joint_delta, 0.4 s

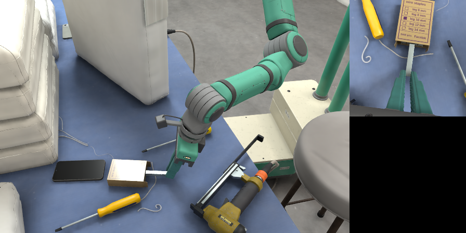R joints -95 52 63 74 -58 -88 45, 440 591 32, 30 -5 -95, -18 -98 0, 10. Camera 485 1129 755, -8 -72 -68, -99 12 -1

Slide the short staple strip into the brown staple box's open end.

R553511488466505515481498
